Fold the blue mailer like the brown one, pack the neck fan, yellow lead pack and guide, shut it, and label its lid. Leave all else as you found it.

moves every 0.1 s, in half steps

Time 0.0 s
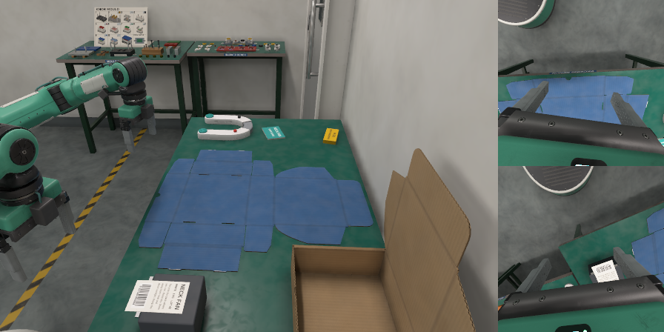C532 R407615364500600500529500596110e371573280 L414627492500600500528500596110e338605533

R496498499 L498498499
B501502501
B502509503
L498498499 B504518505
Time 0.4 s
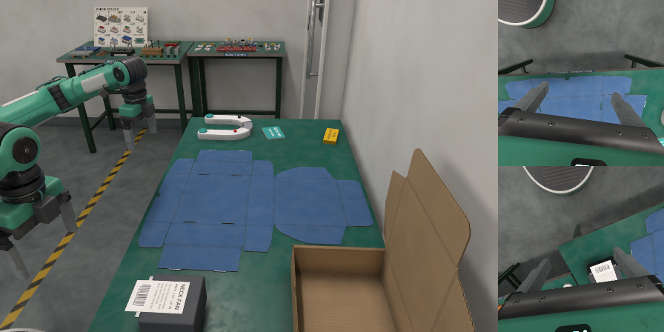C532 R408615365500600500529500596110e372573282 L414627493500600500528500596110e338605534

B506527508
R501500504 B507535511
B509542514
B510549516
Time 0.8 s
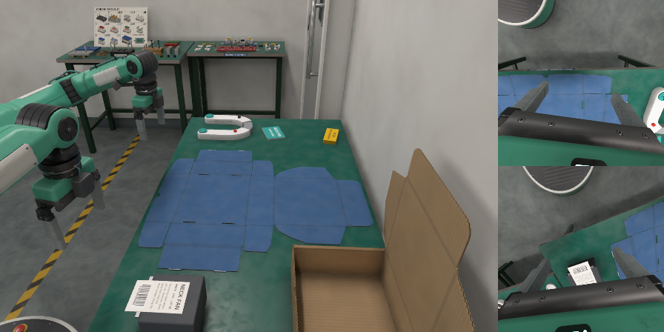C532 R417615386500600500525500597110e382573298 L418627514500600500524500597110e340605549

B511555518
B512560519
B513563520
B514566521
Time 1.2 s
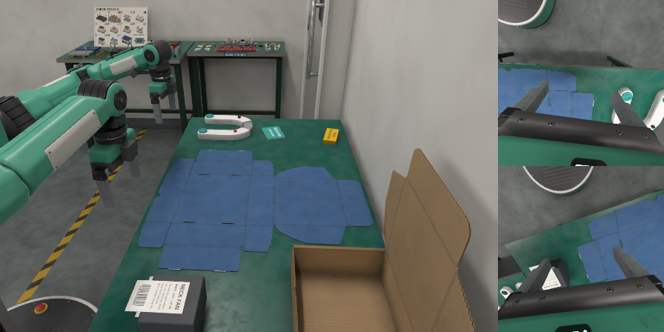C532 R429615418500600499519501598110e398573326 L423627545500600500519500598110e343605575

B514568522
B514569523
B513568522
B513565521
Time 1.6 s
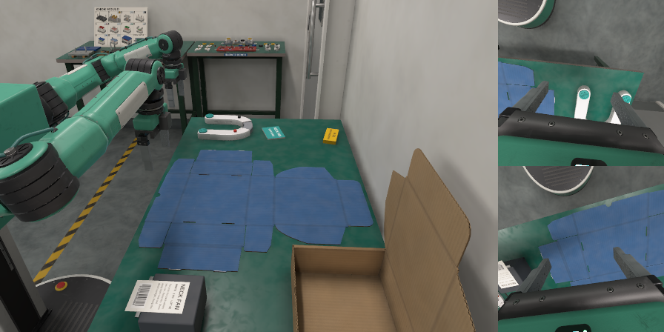C532 R439616454500600499513501599110e415573361 L425627581500600500512500599110e343605605

B513562520
B512557519
B511552517
B510546515
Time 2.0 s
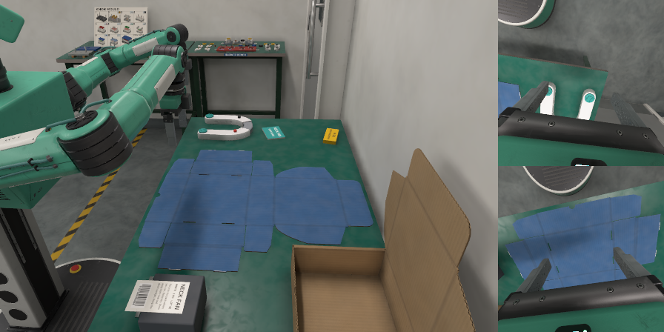C532 R447615484500600499507501600110e428573391 L426627610500600500507500600110e342605631

B508539512
B506531510
B505522507
B503513505
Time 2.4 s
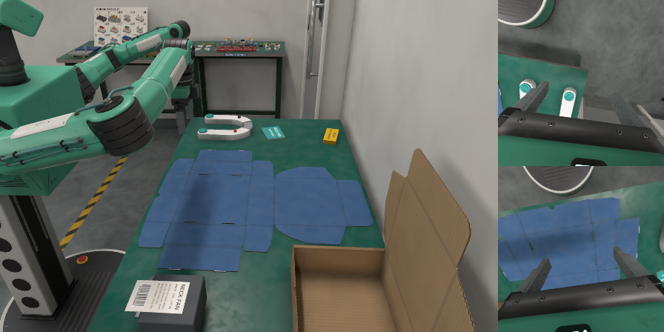C532 R449615500500600499505501600110e434573408 L425627625500600499504501600110e341605645

B501505502
hold
hold
hold
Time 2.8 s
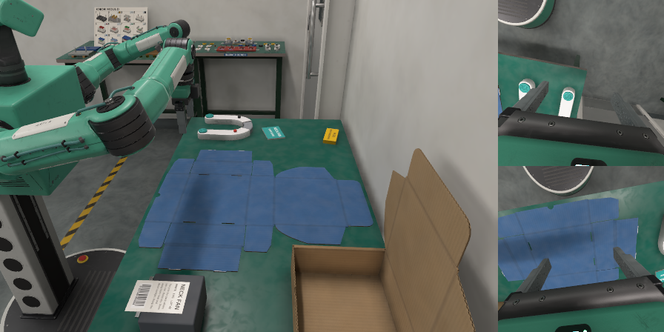C532 R449615500500600500504500600110e435573409 L425627625500600500504500600110e341605647

hold
hold
hold
hold
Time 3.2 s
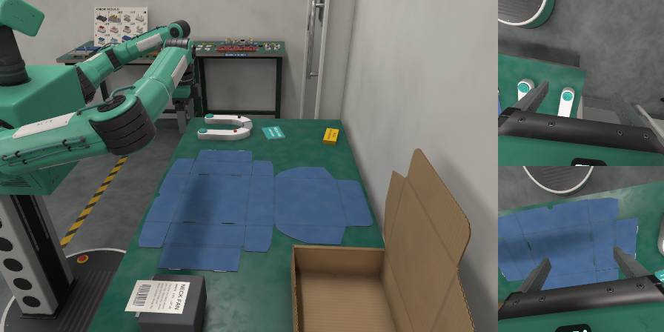C532 R450615500500600499504501600110e435573410 L425627626500600500504500600110e341605647

hold
L498498499
hold
L496500499498500499500
L496502501
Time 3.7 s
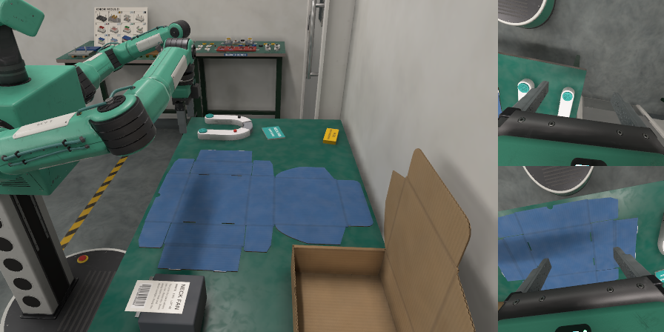C532 R450615500500600499504501600110e435573410 L425627626500600499504501600110e341605647

L495502503497500501500
L495502503496500501500
L495504503494500500500e496512499
L495506503494500500500e498514499
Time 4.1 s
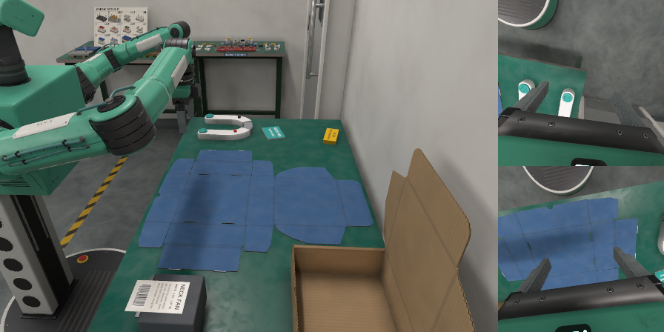C532 R450615500500600499504501600110e435573410 L424629627499600496504504600110e340607646

L495508503494500500500e496516499
L495510503494500500500e496514499
L495510503492502499500e496516499
L495514503492502499500e494520498
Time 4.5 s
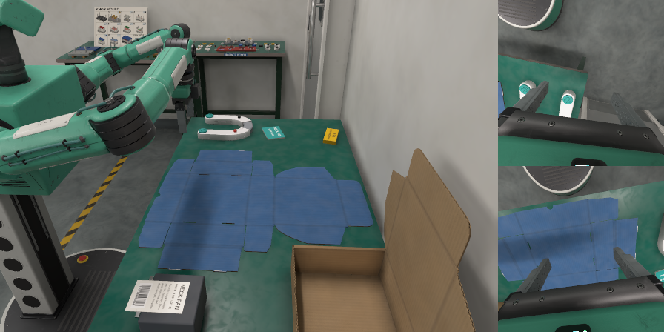C532 R450615500500600499504501600110e435573410 L424631628499600490504510599110e339610646

L497516501490500499500e499520497
L498516499489502501500e499520497
L499518497487504500500e503524497
L502518494488504498500e501526496
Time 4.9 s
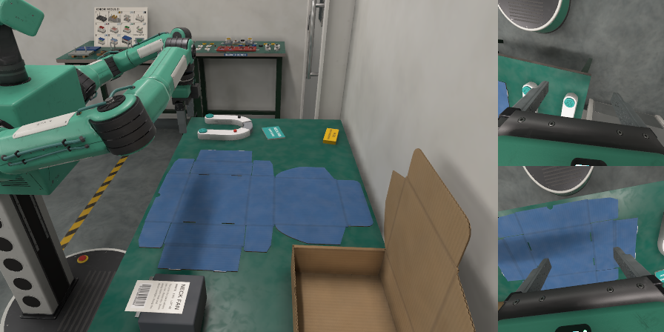C532 R450615500500600499504501600110e435573410 L424635628499598482506518598110e338615645

L502522492486504498500e506528496
L503522490485504500500e506530496
L506524487484506499500e508532494
L511524485484506497500e513532494
